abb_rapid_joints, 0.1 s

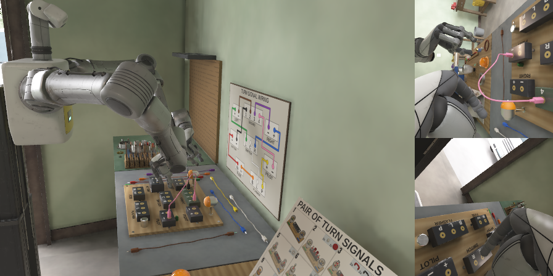R joints 80 74 -117 115 -34 26 55, 458 -189 187, 27 17 -95, -48 88 3, 21, tips 14 25 135, 17 77 136, 7 47 80, -11 43 71. L joints 89 45 -118 105 59 10 -34, 631 -13 198, 55 -41 -73, 57 82 -2, 21, tips 14 -25 134, 17 -77 135, 7 -47 80, -11 -43 71. Torso joints 885. Base. Camera 280 -1316 680, 28 92 -27, 96 -28 3
T_ROB_R: MoveAbsJ [79.5,74.3,-117.0,115.0,-33.6,25.5,55.4], vmax, fine, tool0;
T_ROB_R: g_MoveTo 21.0;
T_ROB_R: Set_thumb [14.3,24.9,134.6];
T_ROB_R: Set_index [16.7,77.4,135.8];
T_ROB_R: Set_middle [7.0,46.8,80.3];
T_ROB_R: Set_ring [-10.7,43.1,70.9];
T_ROB_L: MoveAbsJ [89.0,44.7,-117.9,105.4,58.8,10.0,-33.9], vmax, fine, tool0;
T_ROB_L: g_MoveTo 20.9;
T_ROB_L: Set_thumb [14.3,-24.7,134.1];
T_ROB_L: Set_index [16.6,-76.9,135.1];
T_ROB_L: Set_middle [7.0,-46.8,80.3];
T_ROB_L: Set_ring [-10.8,-43.1,70.9];
Set_torso [885.1];
Set_base [0.0,0.0,0.0];

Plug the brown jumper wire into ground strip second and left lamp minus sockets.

T_ROB_R: MoveAbsJ [82.4,74.1,-122.3,113.2,-33.4,29.2,62.2], vmax, fine, tool0;
T_ROB_R: g_MoveTo 21.1;
T_ROB_R: Set_thumb [14.3,25.0,134.6];
T_ROB_R: Set_index [16.7,77.2,135.8];
T_ROB_R: Set_middle [6.9,46.8,79.6];
T_ROB_L: MoveAbsJ [94.9,39.2,-124.9,101.3,56.7,18.0,-29.6], vmax, fine, tool0;
T_ROB_L: g_MoveTo 21.1;
T_ROB_L: Set_thumb [13.9,-24.3,134.3];
T_ROB_L: Set_index [15.9,-77.3,135.0];
T_ROB_L: Set_middle [6.3,-47.3,79.9];
T_ROB_L: Set_ring [-10.8,-43.0,70.9];
Set_base [0.1,0.1,0.0];
